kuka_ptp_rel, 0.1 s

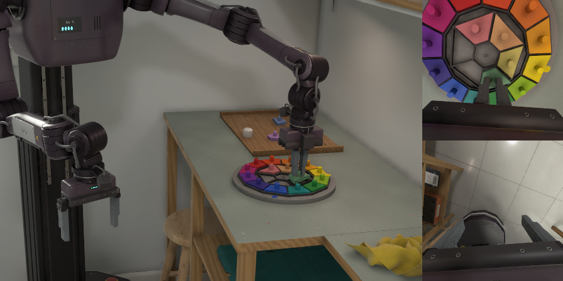R joints 7 -4 -1 92 -24 -100 25, 480 -168 811, 0 0 -100, 0 -100 0, 110. L joints 62 50 -72 55 -76 -12 74, 536 431 832, 0 0 -100, 29 96 0, 12. Torso joints 778. Base. Camera 1632 -748 1465, -74 59 -33, 61 79 3

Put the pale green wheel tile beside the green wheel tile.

L: PTP_REL {A1 -0.15, A2 -0.35, A3 -0.12, A4 -0.76, A5 0.40, A6 0.08, A7 -0.46}
L: GRIP(0.0)
